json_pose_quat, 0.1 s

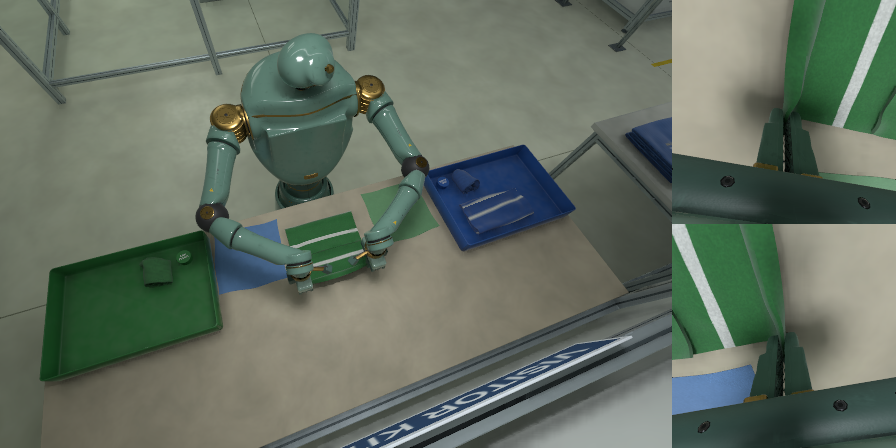R 575 -159 58, 2 0 -100, 100 -2 1, 4. L 580 88 58, 2 0 -100, -100 4 -2, 4. Base. Camera 879 -190 1094, -42 19 -89, 33 94 4
{"right": {"position": [0.575, -0.159, 0.058], "rotation": [0.004, 0.715, 0.699, 0.006], "gripper": 0.004}, "left": {"position": [0.580, 0.088, 0.058], "rotation": [0.006, -0.693, 0.721, -0.009], "gripper": 0.004}, "base": [0.000, 0.000, 0.000]}

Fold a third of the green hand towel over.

{"right": {"position": [0.556, -0.158, 0.072], "rotation": [0.014, 0.714, 0.699, 0.016]}, "left": {"position": [0.560, 0.089, 0.072], "rotation": [0.016, -0.693, 0.721, -0.018]}}
